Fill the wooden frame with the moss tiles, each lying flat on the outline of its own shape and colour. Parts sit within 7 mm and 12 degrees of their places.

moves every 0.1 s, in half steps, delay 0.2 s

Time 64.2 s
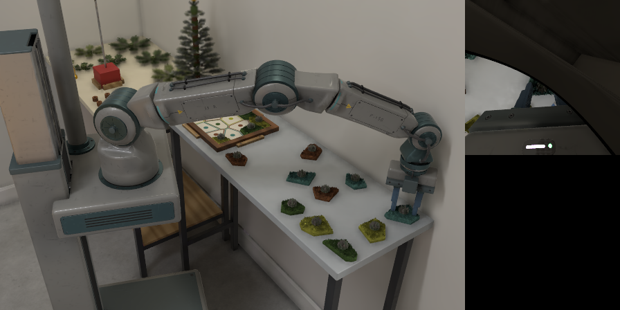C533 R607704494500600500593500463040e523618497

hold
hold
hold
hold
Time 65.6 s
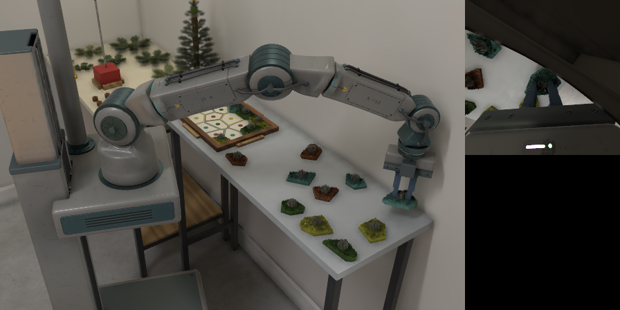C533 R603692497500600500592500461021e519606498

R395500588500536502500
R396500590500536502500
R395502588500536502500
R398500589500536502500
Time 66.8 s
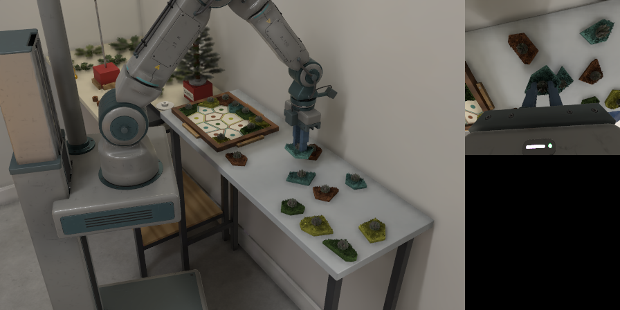C533 R546690548500600499546499411021e487567528

R397500587500538500500
R399500587500538502500
R399500587500536502500
R405500585500532500500
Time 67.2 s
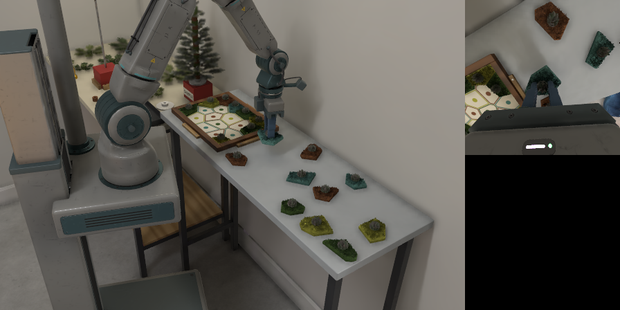C533 R523690569500600500519500402021e476563539

R416502574500524500500
R433506558502516500500
R457512536
R476516520500504502500
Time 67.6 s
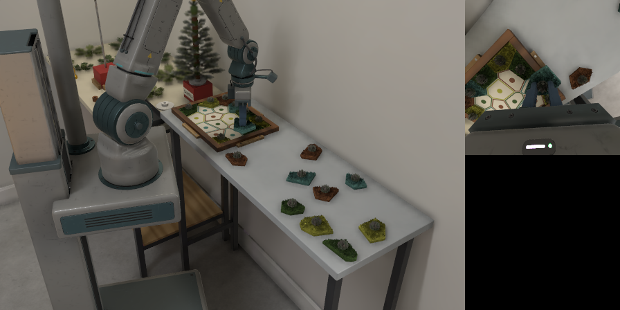C533 R504690586500600499497499400021e466562548

hold
R498504502500500500500
hold
hold
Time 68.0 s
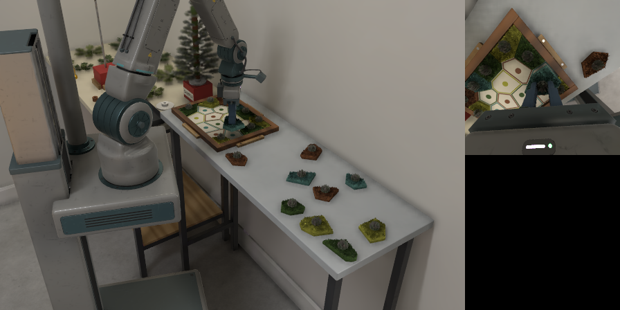C533 R498693591499600499493499400021e464563552

hold
R500516500
R500532500
R500538500500502500500
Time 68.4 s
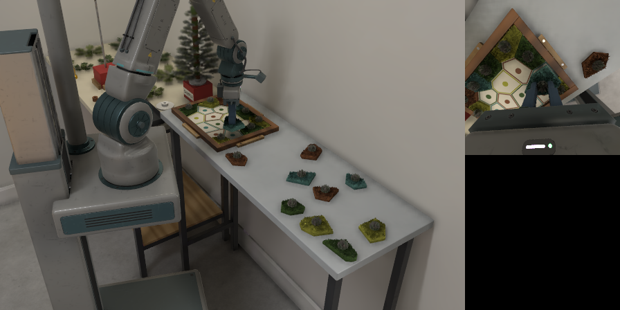C533 R498693591500600500493500400021e464563552

R500532500
R502524498
R502520498
hold
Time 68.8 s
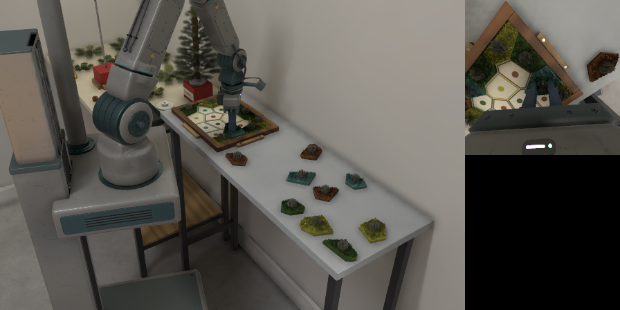C533 R498700591500600500492500400021e467566556

R500504500
hold
hold
R500500500500500500510
R500496500500500500509
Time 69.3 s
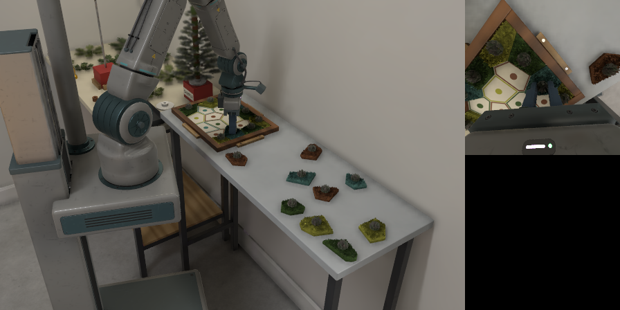C533 R498702591500600500492500400021e469567557

R500484500
R502470496
R511460485
R525458468500498500510
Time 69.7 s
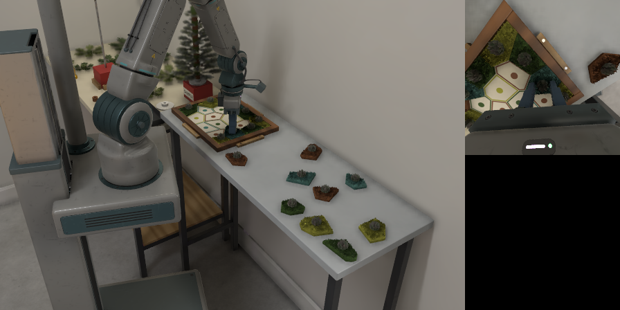C533 R498700591500600500492500400030e468567556

R549468439500496500500
R568484412500496500500
R583496396500494500500
R587498392500492500500
